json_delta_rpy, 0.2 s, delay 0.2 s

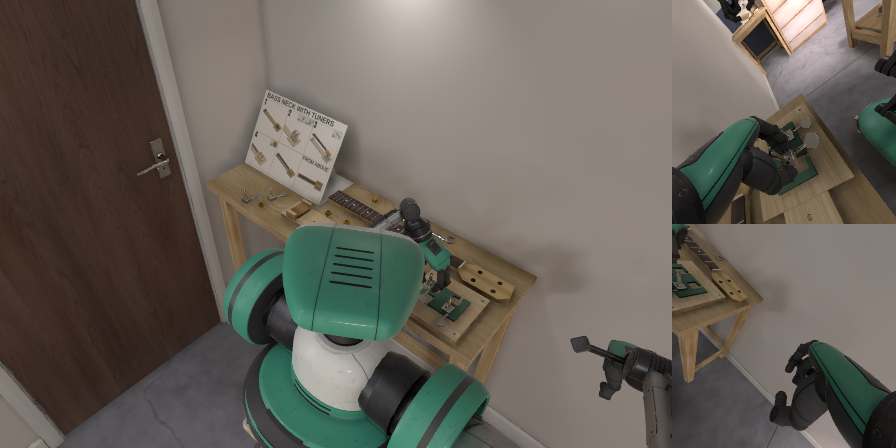R 391 -377 1068, 0 0 -100, 98 22 0, 18, tips 17 24 106, 17 70 108, 7 43 74, -10 41 66, -21 39 59. L 482 71 940, -1 1 -100, 0 100 1, 22, tips 15 -29 124, 24 -66 125, 7 -66 125, -10 -43 56, -22 -42 51. Base. Camera -319 -311 1890, 56 51 -65, 67 -74 0

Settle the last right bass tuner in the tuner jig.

{"right": {"grip": 0.19}, "left": {"position": {"x": -0.5, "y": 0.0, "z": -3.7}, "grip": 0.08}}
